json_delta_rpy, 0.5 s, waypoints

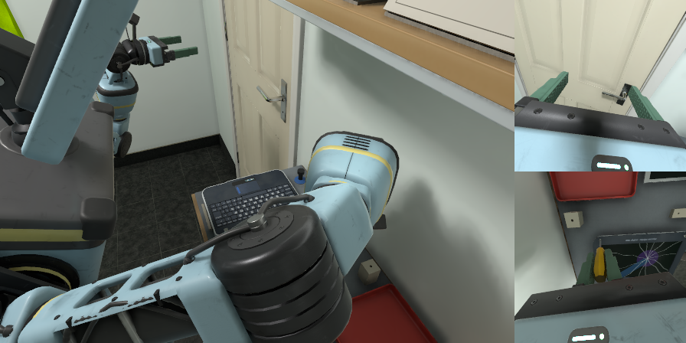R 577 -152 140, 1 1 -100, -99 -17 -1, 19. L 409 506 355, 97 24 -7, 24 -97 -2, 110. Base. Camera 290 -484 663, 24 72 -65, 94 -35 -3

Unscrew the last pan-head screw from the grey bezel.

{"right": {"position": {"x": 0.2, "y": 0.3, "z": -4.6}, "grip": 0.00}, "left": {"position": {"x": 0.1, "y": 0.1, "z": -0.1}}, "base": {"forward": -0.1, "left": -0.2, "turn_left": 0.0}}
